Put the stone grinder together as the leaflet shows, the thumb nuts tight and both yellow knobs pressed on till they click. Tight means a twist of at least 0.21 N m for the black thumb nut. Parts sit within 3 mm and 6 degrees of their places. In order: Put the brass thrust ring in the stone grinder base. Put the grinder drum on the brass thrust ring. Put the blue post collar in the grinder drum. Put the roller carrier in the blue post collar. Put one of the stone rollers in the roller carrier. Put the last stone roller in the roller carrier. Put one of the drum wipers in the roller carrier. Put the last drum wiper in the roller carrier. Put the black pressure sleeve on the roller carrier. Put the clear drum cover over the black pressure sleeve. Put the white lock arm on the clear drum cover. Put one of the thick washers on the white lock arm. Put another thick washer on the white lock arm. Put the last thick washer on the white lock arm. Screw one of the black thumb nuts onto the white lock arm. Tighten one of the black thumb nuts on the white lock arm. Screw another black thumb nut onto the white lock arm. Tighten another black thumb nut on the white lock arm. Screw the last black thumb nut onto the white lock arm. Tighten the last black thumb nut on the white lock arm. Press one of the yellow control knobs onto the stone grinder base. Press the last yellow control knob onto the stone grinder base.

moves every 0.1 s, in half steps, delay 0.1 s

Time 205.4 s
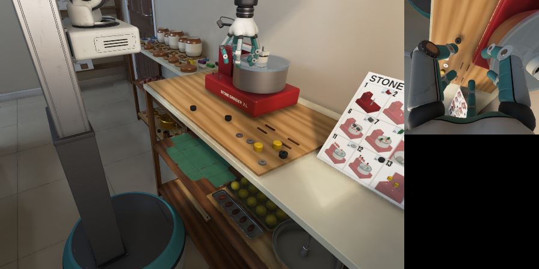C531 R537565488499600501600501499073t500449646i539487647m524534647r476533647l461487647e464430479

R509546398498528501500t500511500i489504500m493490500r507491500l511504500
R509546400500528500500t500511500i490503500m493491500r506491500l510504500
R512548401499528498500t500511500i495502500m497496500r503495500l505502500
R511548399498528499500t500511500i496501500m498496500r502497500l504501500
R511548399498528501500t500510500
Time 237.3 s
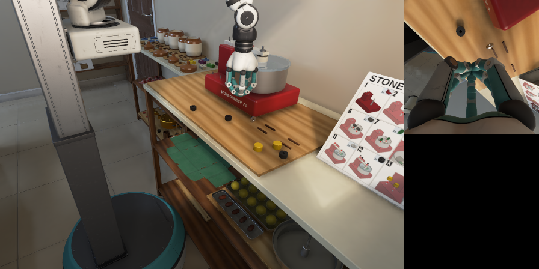C531 R535585467500600500557500418002t500491642i509497642m505507641r494507641l491497641e476440469

R498448582502482499500t500494505i505499505m504506506r497505506l494498506
R497450586502482499500t500495503i504499503m503504504r498504503l495499503
R497452592501482502500t500505498i491503495m495493496r506493495l508503496
R498456596501480502500t500498501i501500501m501502501r499501501l498500501
R499462594502482499500t500502499i496502498m498497498r503496498l503501498
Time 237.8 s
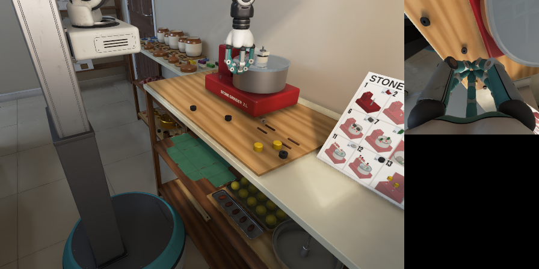C531 R534571491500600500570500429006t500489644i510496644m506508644r494509644l490497644e468433479

R497478557502490499500t500497502i504499502m502504503r498503502l496499503
Rt500500501i499500500m500500501r500499500l500500501
Rt500501499i498501499m499499499r501499499l501500499
R499498496500500500500t500500501i501500501m501501501r500501501l500500501
R498492499t500499501m501501501r499501501l499500501
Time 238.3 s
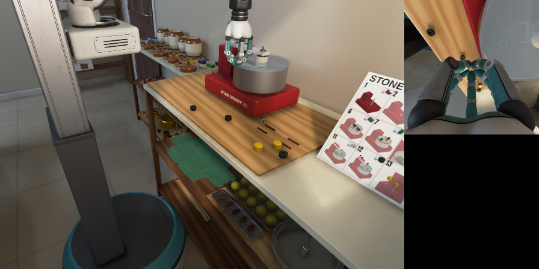C531 R534568501500600500575500433009t500487646i511496645m507510645r493510645l488496645e465432484

R498486501
R498484499
R499486498
R499492498
hold
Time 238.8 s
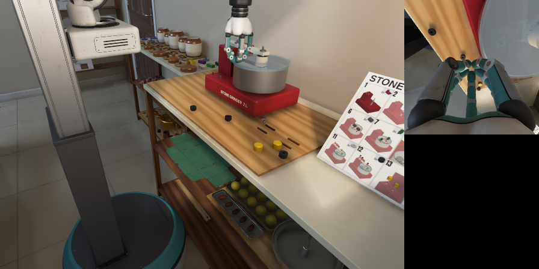C531 R534565501500600500575500434012t500486647i513496647m508511647r492511646l487496646e463430484

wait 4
R499500496
hold
hold
R498498499
hold
Rt500505499i501500501m500501501r500501502l499500501
Rt500516497i501502502m502503504r499503504l497501504
